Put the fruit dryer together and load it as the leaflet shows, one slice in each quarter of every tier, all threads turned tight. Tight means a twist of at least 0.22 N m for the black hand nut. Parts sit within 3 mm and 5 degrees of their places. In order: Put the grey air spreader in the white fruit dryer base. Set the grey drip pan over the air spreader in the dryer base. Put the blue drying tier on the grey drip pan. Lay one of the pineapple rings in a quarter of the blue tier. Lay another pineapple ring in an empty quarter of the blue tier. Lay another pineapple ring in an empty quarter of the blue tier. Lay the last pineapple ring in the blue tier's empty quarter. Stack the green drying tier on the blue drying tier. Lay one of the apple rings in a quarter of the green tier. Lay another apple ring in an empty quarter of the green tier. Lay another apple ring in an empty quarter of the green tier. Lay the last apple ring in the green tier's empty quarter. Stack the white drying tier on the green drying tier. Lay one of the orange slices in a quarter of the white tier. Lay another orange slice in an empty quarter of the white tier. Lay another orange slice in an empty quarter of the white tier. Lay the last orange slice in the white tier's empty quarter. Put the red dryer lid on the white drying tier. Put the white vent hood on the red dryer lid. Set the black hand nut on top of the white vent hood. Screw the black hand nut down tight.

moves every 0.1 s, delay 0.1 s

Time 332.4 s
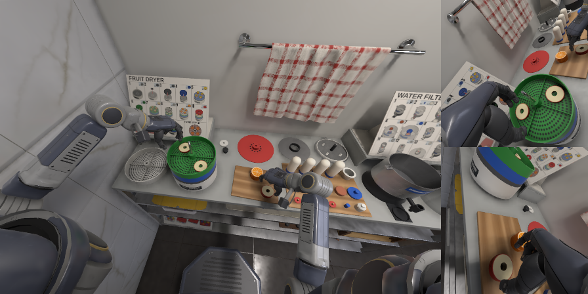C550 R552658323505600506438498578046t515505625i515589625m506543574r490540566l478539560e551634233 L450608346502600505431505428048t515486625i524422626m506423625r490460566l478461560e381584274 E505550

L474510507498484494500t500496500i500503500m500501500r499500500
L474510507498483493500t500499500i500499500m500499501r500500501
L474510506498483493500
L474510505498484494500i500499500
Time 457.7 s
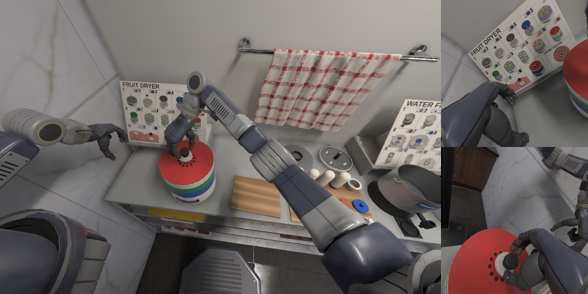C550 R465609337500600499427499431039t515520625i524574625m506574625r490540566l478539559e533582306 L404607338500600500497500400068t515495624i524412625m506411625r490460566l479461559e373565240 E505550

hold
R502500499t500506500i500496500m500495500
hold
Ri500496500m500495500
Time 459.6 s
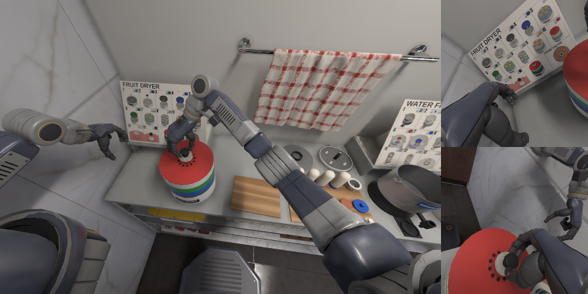C550 R465609337500600500410500457027t515527624i524568625m506568625r490540558l479541553e538589304 L404607338500600500497500400068t515495624i524412625m506411625r490460566l479461559e372565240 E505550

R501500499500550500500t501510498i499495499l500501499
R501500499500550500500r499501499
R500500499500550500500m499493498
R501500499500549501500
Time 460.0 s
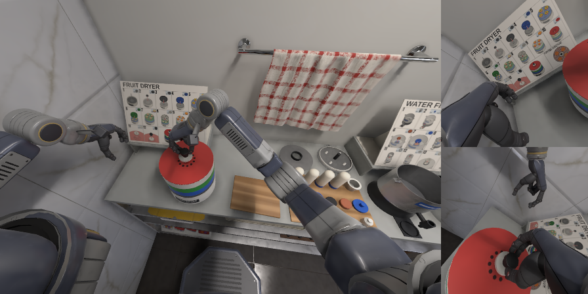C550 R465609337500600500405500531026t515527624i524569625m507568626r490541557l478542551e545601299 L404607338500600500497500400068t515495624i524412625m506411625r490460566l479461559e372565240 E505550

R501500500500549500500m499494498r500502499
R501499500500550500500
R501499500500550500500
R501499500500550500500e468487501
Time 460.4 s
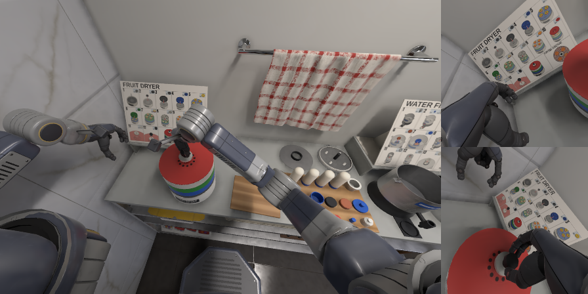C550 R465609337500600500452500587026t516527624i524568625m506568625r490543556l478542551e539604296 L404607338500600500497500400068t515495624i524412625m506411625r490460566l479461559e372565240 E505550

R501499500501550499500
R502499500501545499500t500508498i500497499m500496498
R502499500500527500500t500503500i500499500m500499500
R502499500500509500500t500499500i500501500m500501500
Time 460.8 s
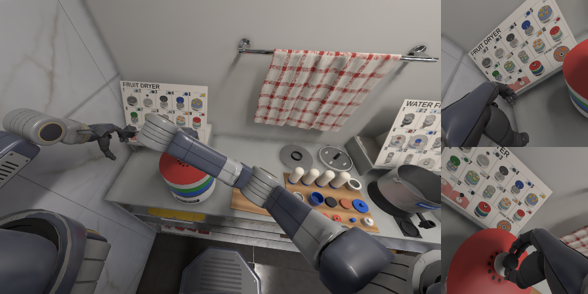C550 R465609337500600500522500597027t515526624i524568625m506567625r490543556l478542551e525598295 L404607338500600500497500400068t515495624i524412625m506411625r490460566l479461559e373565240 E505550

Rt501498500i500503500m500503500
Rt501498499i500505500m500504500
Rt500497499i500505500m500505500
Rt500498500i500502500
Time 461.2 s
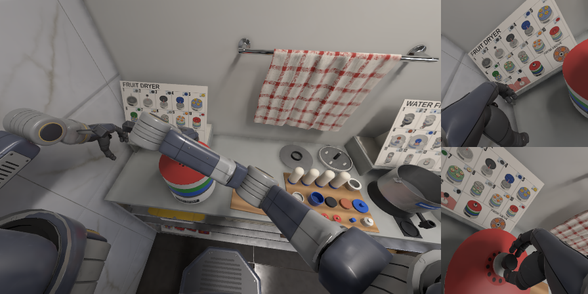C550 R465609337500600500530500595033t516522625i524570625m506570625r490543556l478542551e523597295 L405607338500600500497500400068t515495624i524412625m506411625r490460566l479461559e372565240 E505550

hold
R501500498500495500500t500499500m500501500r500498503l501498502
R501500498500477500500i500501500r500497504l501498503
R501500499500459500500r500498506l500498506
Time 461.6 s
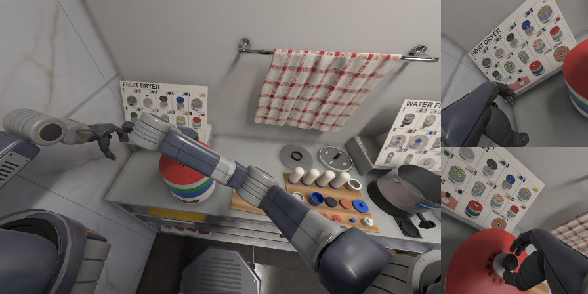C550 R465609337500600500527500596038t516520624i524573625m506573625r490542557l478541552e524597295 L404607338500600500497500400068t515495624i524412625m506411625r490460566l479461559e373565240 E505550

R502500499500452500500e537512505
R502499499500450501500l500499503
R501499499500450501500r500500502l501500502
R500499498500450501500r500500502
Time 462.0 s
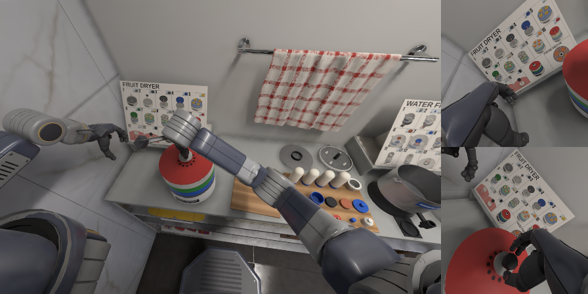C550 R465609337501600500461500592039t516520624i524574625m506574625r490540562l478539557e538602297 L404607338500600500497500400068t515495624i524412625m506411625r490460566l479461559e372565240 E505550

R500499498500450501500t499500500r500500502l501500502
R501499499499450501500r500500502
R502499500499450501500l500500501
R501499500500450501500r500500501
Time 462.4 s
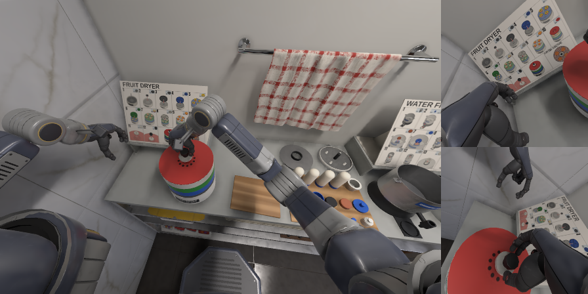C550 R465609337501600500408501540039t515520624i524574625m506574625r490540565l479539559e546601298 L404607338500600500497500400068t515495624i524412625m506411625r490460566l479461559e372565240 E505550

R501498499500451501500
R500498499500451501500
R501499499500451500500
R501499498500456500500
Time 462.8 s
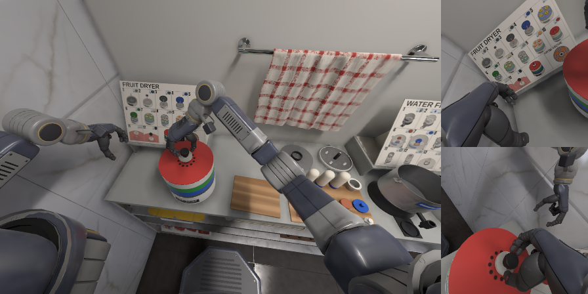C550 R465609337500600500406500466039t515520624i524574625m506574625r490540566l479539560e540591304 L404607338500600500497500400068t515495624i524412625m506411625r490460566l479461559e372565240 E505550

R501498498500473501500
hold
R502500499500499500500
Rt500504500i500497500m500496500
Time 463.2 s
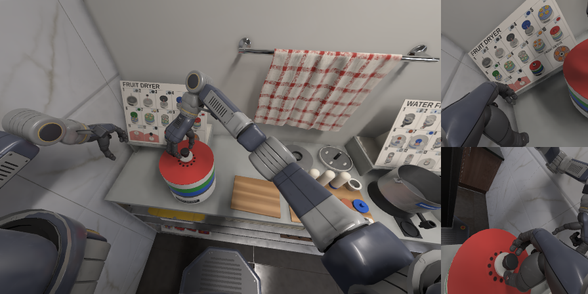C550 R465609337499600500429499430039t515520624i524574625m506574625r490540566l479539560e532580306 L404607338500600500497500400068t515495624i524412625m506411625r490460566l479461559e373565240 E505550

Ri500496500m500495500
R501500499t500504500
Rt500503500i500496500m500495500
Rt500503500
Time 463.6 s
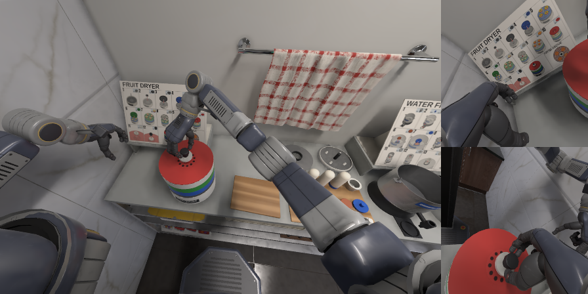C550 R465609337500600499429499430031t515524624i524570625m506569625r490540566l479539560e532580306 L404607338500600500497500400068t515495624i524412625m506411625r490460566l479461559e372565240 E505550

Rt500503500i500496500m501500500
Rt500501500i500501500m500499499
Rt501505499i499499500m500496499r500500499l500500499
Rt501509498i499497499m500494498r500500497l501500497
Rt501506498
R501500499500503500500t500507499i500496499m500494498r500500497
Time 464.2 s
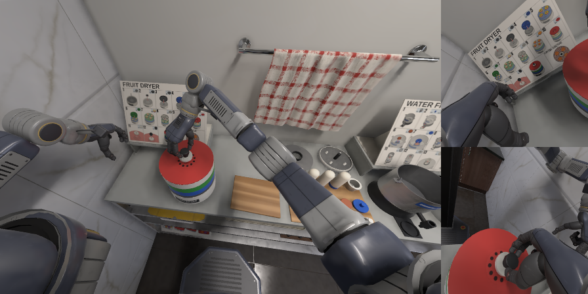C550 R465609337500600500428499430027t515526624i524569625m506568625r490540564l479539558e532580306 L404607338500600500497500400068t515495624i524412625m506411625r490460566l479461559e373565240 E505550

R501500499500520500500r500500497l501500497
R502500499501538500500t500506499
R502500499500547500500t501508498r500500497e531535491
R502500499500549500500t501509498i499496499m500494498r500501497l500500498
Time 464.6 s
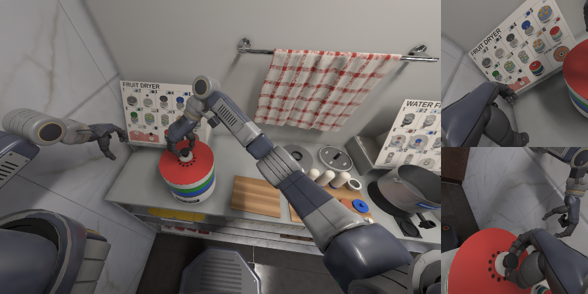C550 R465609337500600500407500462027t515526624i524568625m506568625r490540561l480539555e538588305 L404607338500600500497500400068t515495624i524412625m506411625r490460566l479461559e373565240 E505550

R501500499500550500500t501510498i499495499m500493498l500500498
R501500499500550500500t501509498r500501498l500501498
R501499499500550500500r500501498
R501500499500550500500l500501499
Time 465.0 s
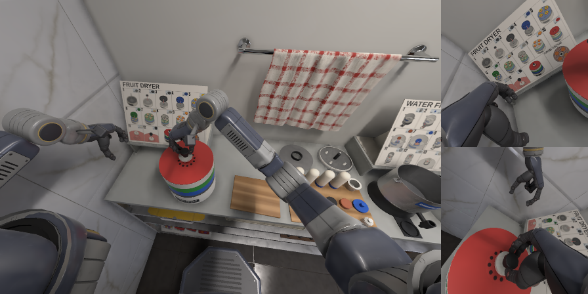C550 R465609337500600500407500536026t515526624i524568625m507568625r490541558l479540552e546600300 L404607338500600500497500400068t515495624i524412625m506411625r490460566l479461559e372565240 E505550

R501500499500550500500
R501499499501550500500r499501499l500501499
R501499499501550500500
R501499500500549500500
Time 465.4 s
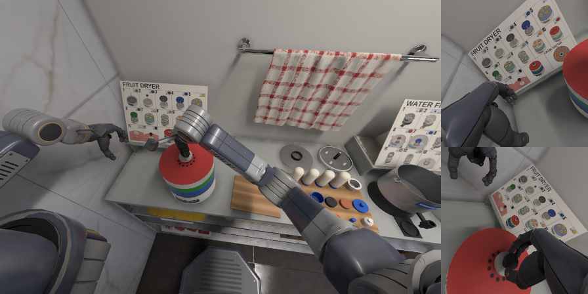C550 R465609337500600500457500590026t515526624i524568625m507567625r490542556l479541551e541603297 L404607338500600500497500400068t515495624i524412625m506411625r490460566l479461559e372565240 E505550

R501499500500549500500t500508498i499496499m499494498r500501499l500501500e464484499
R501499500501548499500t500506499i499498500m500497499
R501499499501531499500t500503500i500499500m500499500
R502499499500511500500t501500500i500501500m500501500r500499500l500499500
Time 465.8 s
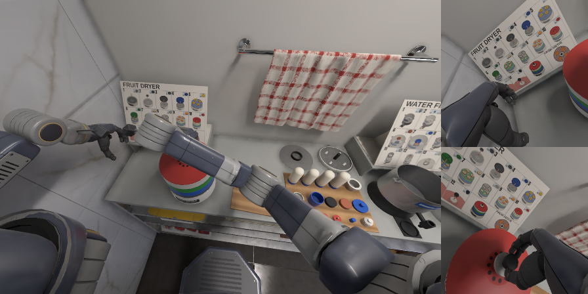C550 R465609337500600500526499597027t514525624i524567625m506567625r490543556l478542551e526597296 L404607338500600500497500400068t515495624i524412625m506411625r490460566l479461559e373565240 E505550

Rt501499500i500502500m500502500
Rt501498500i500504500m500504500
Rt500497500i500505500m500505500
R500500499i500503500
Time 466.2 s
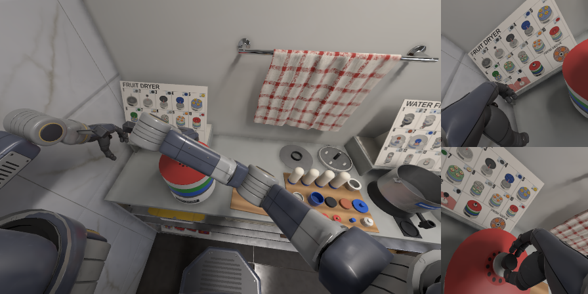C550 R465609337500600500530500595033t515522625i524570625m506570625r490542556l478541551e524597296 L404607338500600500497500400068t515495624i524412625m506411625r490460566l479461559e372565240 E505550

Ri500501500
Rm500502500r500499504l500500502
Ri500501500l501499503
R501499498500498500500r500499507l501498504
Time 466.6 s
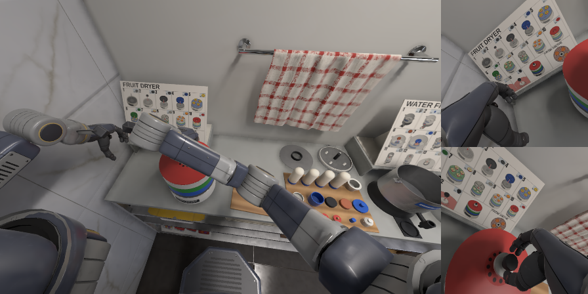C550 R465609337500600500530500595038t515520625i524572625m506573625r490541558l478541552e524596295 L404607338500600500497500400068t515495624i524412625m506411625r490460566l479461559e373565240 E505550

R501500499500481500500l501499505
R501500499500462500500r500500504
R502499499500453501500r500500502l500500503e537513505
R502499499500450501500r500500502
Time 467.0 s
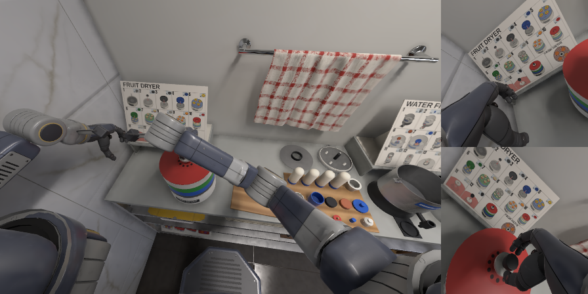C550 R465609337501600500492500600039t515520625i524573625m506574625r490540564l479539557e530599296 L405607338500600500497500400068t515495624i524412625m506411625r490460566l479461559e373565240 E505550

R502499499500450500500r500500502l500500502
R501499499500450501500
R500499499500450501500
R501499499500450501500
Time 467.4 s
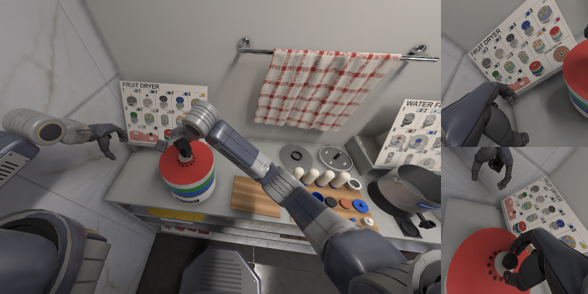C550 R465609337501600500426500567039t515520625i524573625m506574625r490540566l478539560e543603297 L404607338500600500497500400068t515495624i524412625m506411625r490460566l479461559e372565240 E505550

R501499499500450501500
R501499499499451501500
R501499500499451501500
R501499499500450501500
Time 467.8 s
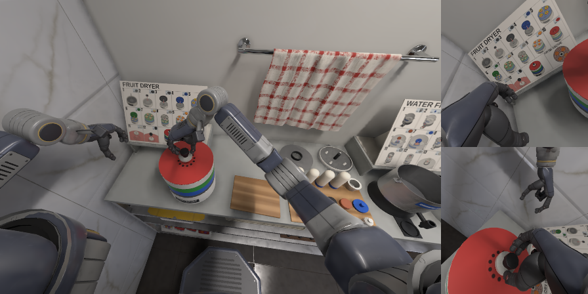C550 R465609337501600500400501498039t515520625i524573625m506574625r490540566l478539560e545597301 L404607338500600500497500400068t515495624i524412625m506411625r490460566l479461559e372565240 E505550

R501499499500451501500
R501499499500454500500
R501498498500469500500
R501498498500488501500
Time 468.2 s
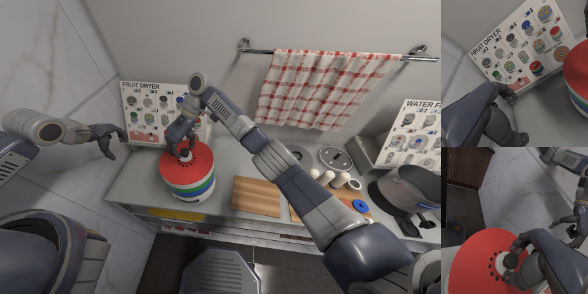C550 R465609337500600499427500431039t515520625i524573625m506574625r490540566l478539560e532580306 L404607338500600500497500400068t515495624i524412625m506411625r490460566l479461559e373565240 E505550

hold
Rt500503500i500498500m500497500
R502500499t500505500i500496500m500495500
Rt500505500m500495500
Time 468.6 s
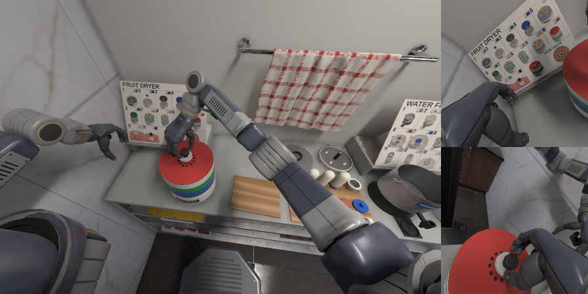C550 R465609337499600499429499430036t515522625i524572625m506573625r490540566l478539560e532580306 L404607338500600500497500400068t515495624i524412625m506411625r490460566l479461559e372565240 E505550

Rt500505500i500496500m500495500
Rt500504500i500496500m500499500
R501500499t500499500
Rt500504499i499500500m500497499r500500499
Rt500509497i499498499m500495498r500500497l501500498
Rt500509498
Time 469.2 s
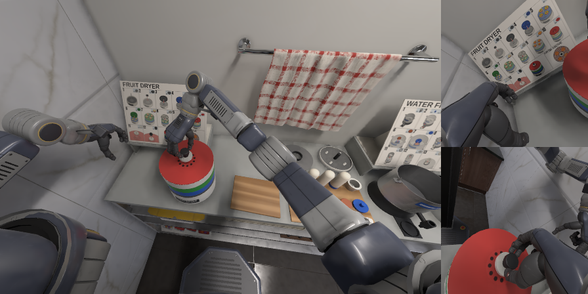C550 R465609337499600499428499430029t515525625i524568625m506569626r490540566l478539560e532580306 L404607338500600500497500400068t515495624i524412625m506411625r490460566l479461559e372565240 E505550

Ri500497499r500500497l501500497
Rm500495499r500500497
Ri500496500r500500497l501500497
Rr500500497
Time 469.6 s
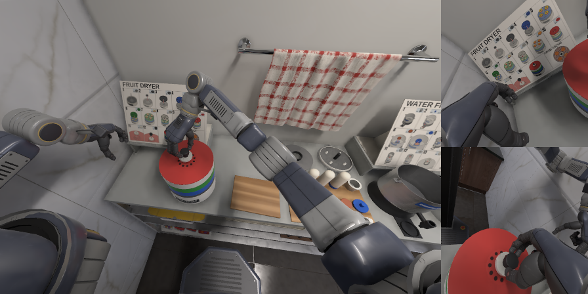C550 R465609337499600499428499430027t515526624i524569625m507568625r490540562l479539556e532580306 L404607338500600500497500400068t515495624i524412625m506411625r490460566l479461559e372565240 E505550

R501499498501501500500t501509498r500500497l500500498
R501500499501516499500l500500498
R502500499500535499500i499497499r500501497l500500498e528528496
R502500499500546500500t501510498l500501498
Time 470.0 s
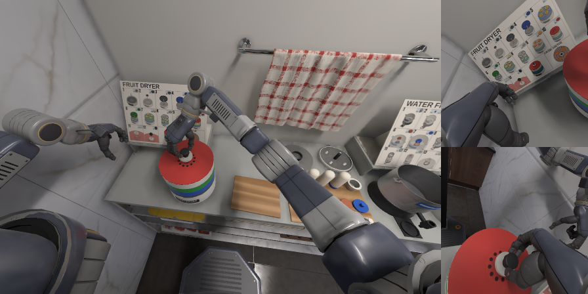C550 R465609337500600500417500444027t515526624i524568625m507568625r490540559l479539554e534583306 L404607338500600500497500400068t515495624i524412625m506411625r490460566l479461559e373565240 E505550

R502500499500549501500t501511498i499496499m499494498
R501500499500549501500i499495499r499501499l500501499
R501500499500550500500l500501499
R500500499500550500500r499501499
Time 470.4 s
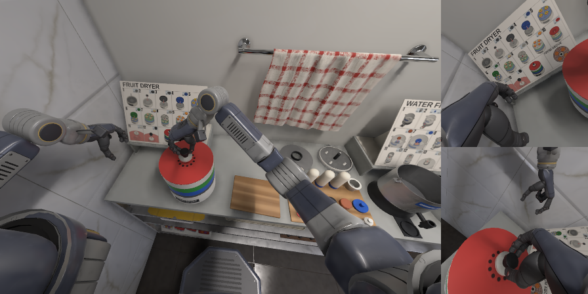C550 R465609337500600500401500514026t515527624i524569625m506568625r490541557l479541552e546597301 L404607338500600500497500400068t515495624i524412625m506411625r490460566l479461559e372565240 E505550

R500500499500550500500r500502499l500501499
R501500499500550500500
R501500500500550500500
R501500500500550499500e474492501
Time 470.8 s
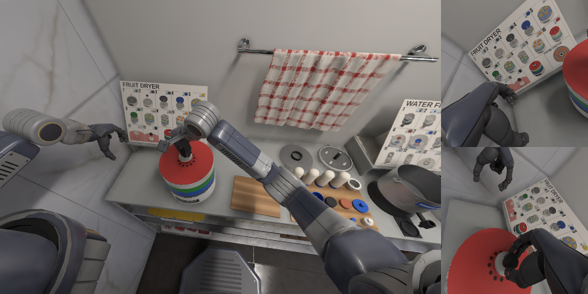C550 R465609337499600500446500584026t515526625i524568625m506567625r490543556l478542551e542603297 L404607338500600500497500400068t515495624i524412625m506411625r490460566l479461559e372565240 E505550

R501499500500550499500
R501500500500550499500
R501499500500549500500t500510497i499496499m500496499
R502499500501535500500t500505499i500498500m500498500
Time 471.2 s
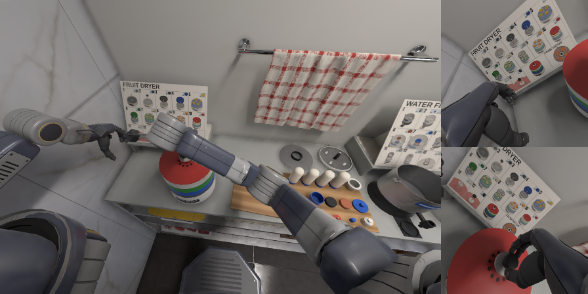C550 R465609337500600500508500600026t515526625i524568625m506567625r490543556l478542551e531599297 L404607338500600500497500400068t515495624i524412625m506411625r490460566l479461559e373565240 E505550

R502500500501515499500t501500500i500501500m500501500
Rt501499500i500502500m500502500
Rt501498500i500504500m500503500
Rt501497500i500505500m500505500
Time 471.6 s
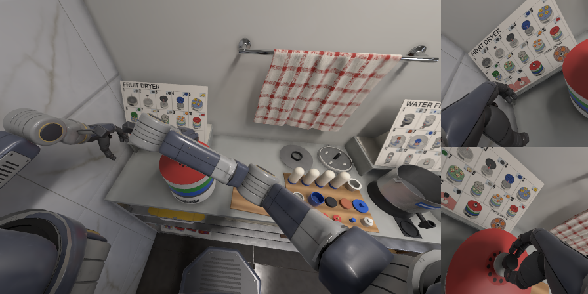C550 R465609337500600501530499595031t515523625i524569625m506569625r490543556l478542551e524596296 L405607338500600500497500400068t515495624i524412625m506411625r490460566l479461559e373565240 E505550

Rt500496500r500499502l500499501
Rm500503500r500498506l501498505
Ri500501500r500499504l500499504
Rt500500499r500497504l500499503
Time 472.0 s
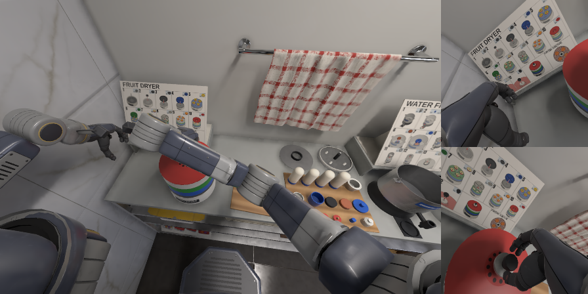C550 R465609337500600501530499595039t515519625i524573625m506573625r490542559l478540554e524596296 L404607338500600500497500400068t515495624i524412625m506411625r490460566l479461559e373565240 E505550

R501499498500499500500r500498504l501498503
R501499499500485500500t500501500l501498503
R501499499499465500500e529510506
R502500499499453501500r500500502l500500502
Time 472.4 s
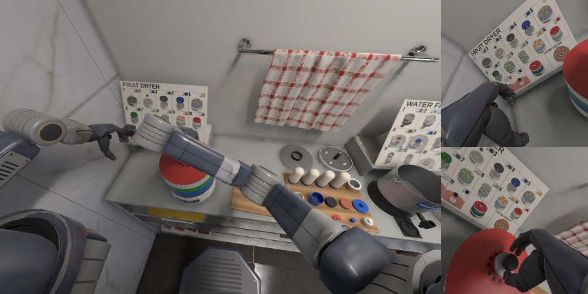C550 R465609337501600500514500599039t515520624i524574625m506573625r490539564l479538557e526597296 L405607338500600500497500400068t515495624i524412625m506411625r490460566l479461559e373565240 E505550

R502500499500450501500
R501499498500450501500r500501501l500501501
R501498498500451500500r500501501l500501501e528502503
R501499499500451501500
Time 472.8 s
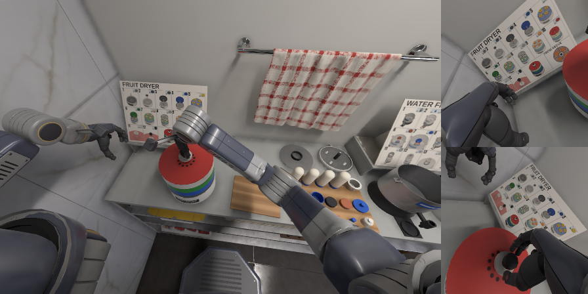C550 R465609337501600500442500582038t515520625i524574625m506573625r490540565l478539559e541602297 L404606338500600500497500400068t515495624i524412625m506411625r490460566l479461559e372565240 E505550

R501499499500450501500
R501499499500450501500
R501499500499450501500
R501499500499450501500
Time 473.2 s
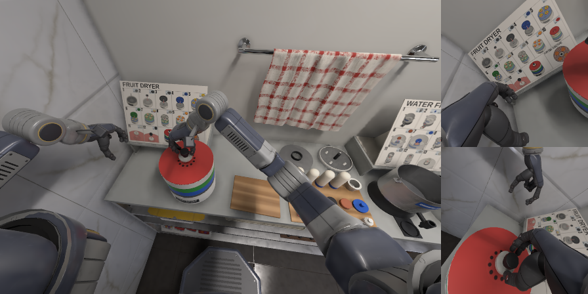C550 R465610337501600500402501520038t515520625i524574625m506573625r490540566l478539560e547599300 L404607338500600500497500400068t515495624i524412625m506411625r490460566l479461559e372565240 E505550

R500498499500450501500
R500498499500451501500
R501499498500452500500
R501499498500465501500
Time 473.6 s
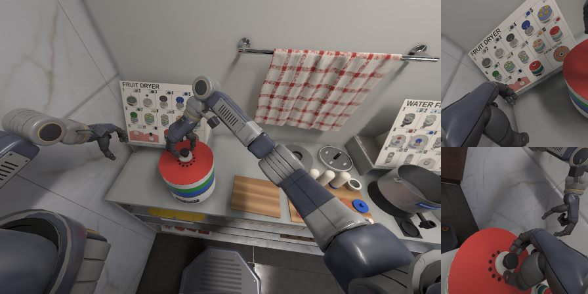C550 R465609337500600500420500440038t515520625i524574625m506573625r490540566l478539560e536583306 L404607338500600500497500400068t515495624i524412625m506411625r490460566l479461559e372565240 E505550

R501498498500485501500
hold
Rt500501500m500499500
R502500499t500505500i500495500m500495500
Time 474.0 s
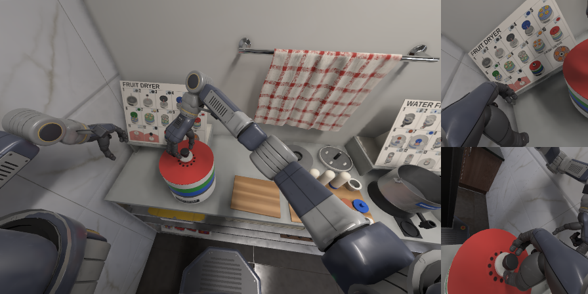C550 R465609337499600499429499430038t515520625i524574625m506573625r490540566l478539560e533580306 L404607338500600500497500400068t515495624i524412625m506411625r490460566l479461559e373565240 E505550

R501501499
Rt500505500i500495500m500495500
Rt500505500i500495500m501500500
Rt500503499i500499500m500498499
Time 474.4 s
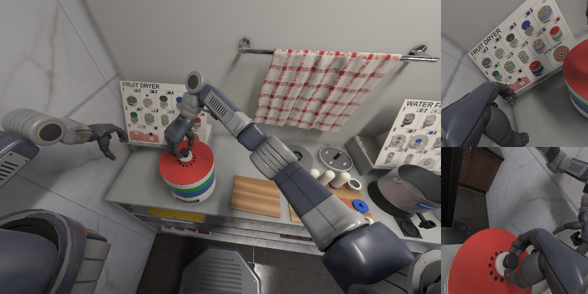C550 R465609337500600499429499430029t516525625i524569625m506569626r490540566l478539560e533580306 L404607338500600500497500400068t515495624i524412625m506411625r490460566l479461559e373565240 E505550

Rt500508498i499498499m500496498r500500497l501500498
Rt500511497i499496499m500494498
Rt501510498r500500497l501500497
R501499499500512500500t501510498i499494499m500494499r500500497l501500497
R501499499500532500500r500500497
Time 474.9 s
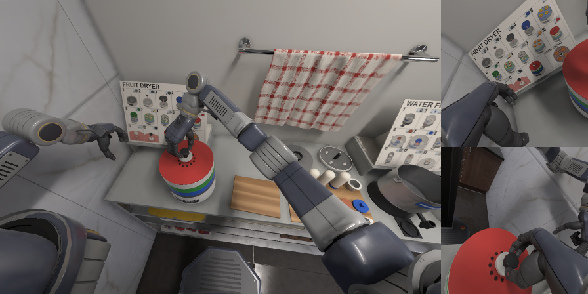C550 R465609337500600499427499432027t515527624i524568625m506569625r490540563l479539557e533580306 L404607338500600500497500400068t515495624i524412625m506411625r490460566l479461559e373565240 E505550

R501500499501545500500r500500497l500500498e533533494
R502500499501549500500r500500497l500500498
R501500499500549500500
R501500499499549500500m500494498r500501497l500501498
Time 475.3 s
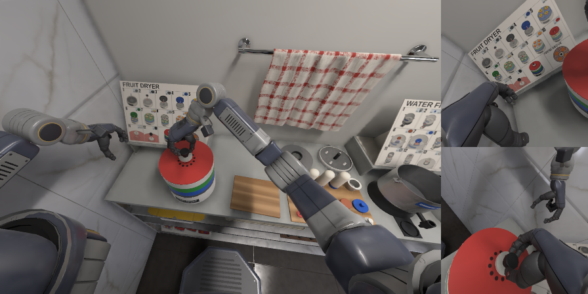C550 R465609337500600500400500492026t516527624i524568625m506568626r490540559l479539554e545593304 L404607338500600500497500400068t515495624i524412625m506411625r490460566l479461559e372565240 E505550

R501500499500550500500
R501500499500550500500
R501499500500550500500r499501499l500501499
R501500500500550500500
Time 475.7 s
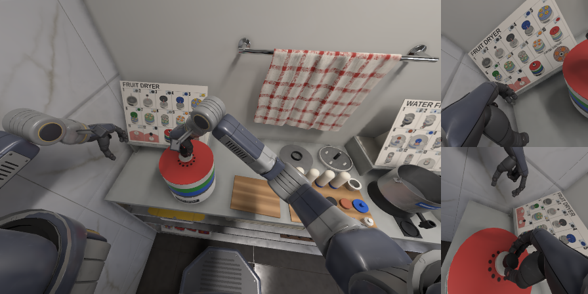C550 R465609337500600500428500569026t516526624i524568625m506568625r490541557l479540552e546601299 L404607338500600500497500400068t515495624i524412625m506411625r490460566l479461559e372565240 E505550

R501499500500550500500
R501499500500550500500r500501499l500501499
R501499500501550499500
R502499500501550499500e461483498
